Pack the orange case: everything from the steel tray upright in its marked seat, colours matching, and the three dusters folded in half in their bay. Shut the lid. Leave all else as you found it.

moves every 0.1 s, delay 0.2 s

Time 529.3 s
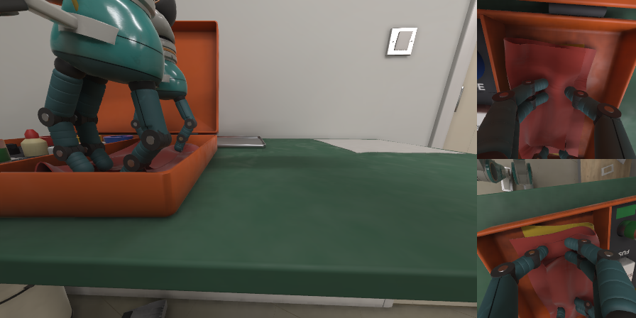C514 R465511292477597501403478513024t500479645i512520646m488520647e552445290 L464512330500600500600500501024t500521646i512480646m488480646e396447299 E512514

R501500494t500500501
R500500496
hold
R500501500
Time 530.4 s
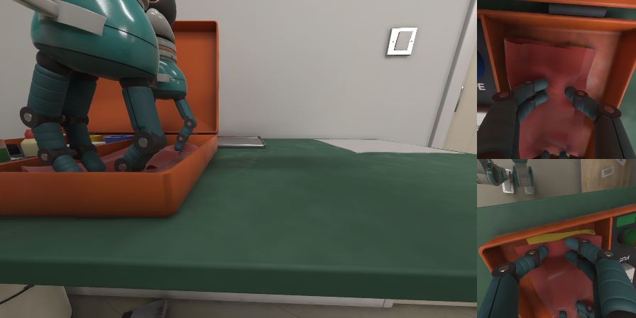C514 R465511288478597501403478513024t500479646i512520646m488520647e552444290 L464511330500600500600500501025t500521646i512480646m488480647e396447299 E512514

R503479502500497495500 L503478500500499500500t500499500
R508476503500496494500 L506475499500498500500
R518478505500492493500 L509478499500494500500
R527482507501487492500e512488496 L513482499500490500500t500499500
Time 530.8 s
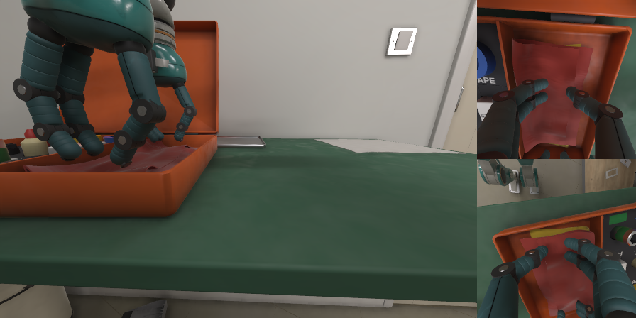C514 R466505289482598500402482511024t500479646i512520646m488520647e550441288 L464506330500600500600500502026t500523646i512480646m488479647e397445298 E512514

R533485508501485492500e518491497 L517485499500488501500
R535488508501485492500e518492497 L519486499500489501500
R537490510500486494500 L519490500500489500500
R537493512500487496500 L517494501500489500500
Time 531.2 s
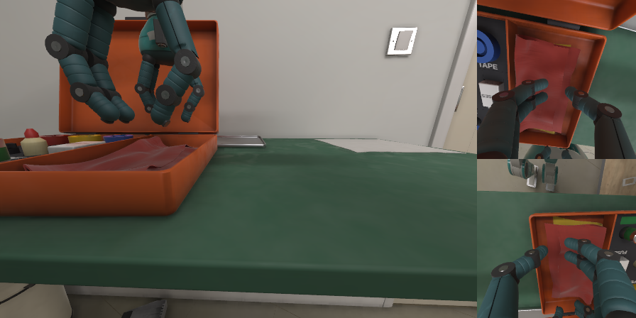C514 R476496291494600499400494494024t500479646i512520646m488520647e555436287 L469496330500600500599500514025t500521646i512480646m488479647e401441300 E512514

R536495514500488498500 L516495501500489500500
R536497515500488499500 L516496501500489500500
R537498515500488500500 L516497501500489500500
R537498515500488500500 L516498501500490500500e515494504
